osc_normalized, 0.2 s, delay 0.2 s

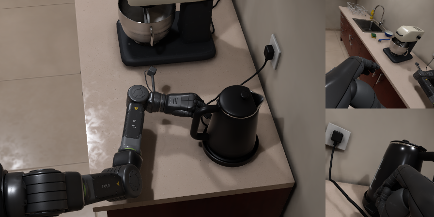R 415 -703 70, 1 -76 -65, -41 -59 69, 0, tips 21 44 80, 18 48 124, 6 44 74, -10 40 66, -22 39 60. L 388 24 385, -21 -77 -60, -97 24 2, 96, tips 15 12 123, 21 -106 124, 4 -106 125, -13 -107 122, -28 -104 102. Camera -610 -364 1445, 60 -12 -79, -15 -99 3

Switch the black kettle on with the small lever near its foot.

[0.000, 0.006, -0.051, 0.000, 0.000, 0.000, 0.99, 0.000, 0.000, 0.000, 0.000, 0.000, 0.000, 0.000, 0.000, 0.000, 0.000, 0.000, 0.000, 0.000, 0.000, 0.000, 0.000, 0.000, 0.000, 0.000, 0.000, 0.000, -1.00, 0.000, 0.000, 0.000, 0.000, 0.000, 0.000, 0.000, 0.000, 0.000, 0.000, 0.000, 0.000, 0.000, 0.000, 0.000]
